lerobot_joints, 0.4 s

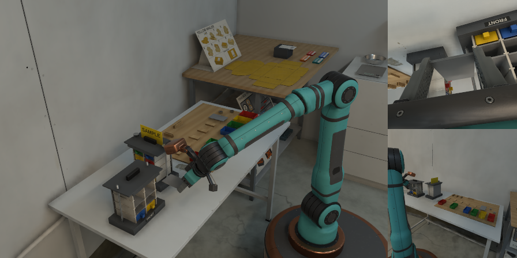R joints -35 -2 113 -37 56 78, 630 268 151, 52 -24 -82, 42 91 0, 58. Base. Camera 350 1400 1045, 18 -86 -48, -98 -20 -2
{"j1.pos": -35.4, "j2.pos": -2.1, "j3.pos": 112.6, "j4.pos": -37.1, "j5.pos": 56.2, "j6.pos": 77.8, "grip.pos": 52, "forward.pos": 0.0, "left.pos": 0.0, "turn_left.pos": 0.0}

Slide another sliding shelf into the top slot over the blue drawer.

{"j1.pos": -41.8, "j2.pos": 6.2, "j3.pos": 102.1, "j4.pos": -37.1, "j5.pos": 61.5, "j6.pos": 82.4, "grip.pos": 44, "forward.pos": 0.0, "left.pos": 0.0, "turn_left.pos": 0.0}
